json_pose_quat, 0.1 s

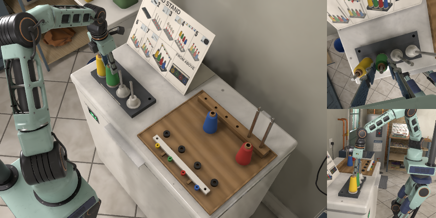R 485 307 132, 9 -1 -100, -9 -100 0, 40. Base. Camera -35 -552 1209, 40 42 -82, 72 -70 -1
{"arm": {"position": [0.485, 0.307, 0.132], "rotation": [0.003, 0.998, -0.043, 0.045], "gripper": 0.040}, "base": [0.000, 0.000, 0.000]}

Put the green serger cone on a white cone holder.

{"arm": {"position": [0.485, 0.307, 0.130], "rotation": [0.004, 0.998, -0.042, 0.045], "gripper": 0.031}}
